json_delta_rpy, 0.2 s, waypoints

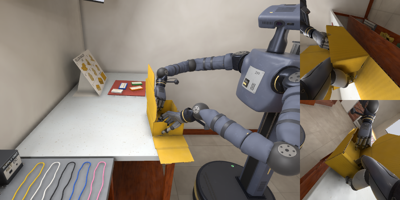R 581 -105 833, 25 3 -97, -8 100 1, 10, tips 16 36 122, 21 62 124, 4 62 125, -13 65 121, -28 63 109. L 569 116 826, 68 15 -71, -14 99 8, 15, tips 14 -40 123, 22 -87 129, 8 -52 122, -12 -65 121, -28 -75 109. Base. Camera 685 814 1326, -5 -90 -43, -100 4 4

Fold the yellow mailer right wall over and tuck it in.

{"right": {"position": {"x": 0.0, "y": 1.6, "z": -0.5}, "rotation": {"roll": 0.1, "pitch": 0.0, "yaw": 0.0}, "grip": 0.00, "thumb": {"thumb_x": 1.0, "thumb_y": 14.0, "thumb_z": -5.0}, "index": {"index_x": 0.0, "index_y": -5.5, "index_z": -1.0}, "middle": {"middle_x": 0.0, "middle_y": -5.6, "middle_z": -1.0}, "ring": {"ring_x": 0.0, "ring_y": -0.2, "ring_z": -0.1}, "little": {"little_x": 0.8, "little_y": -1.8, "little_z": 0.0}}, "left": {"position": {"x": -0.6, "y": 3.6, "z": -13.0}, "rotation": {"roll": 0.7, "pitch": -0.7, "yaw": 0.0}, "grip": 0.02, "thumb": {"thumb_x": 3.6, "thumb_y": -16.7, "thumb_z": -6.9}, "index": {"index_x": -1.0, "index_y": -11.0, "index_z": -2.0}, "middle": {"middle_x": -2.6, "middle_y": 11.7, "middle_z": -6.3}, "ring": {"ring_x": 0.0, "ring_y": -0.1, "ring_z": 0.0}, "little": {"little_x": 0.1, "little_y": -0.1, "little_z": 0.0}}}
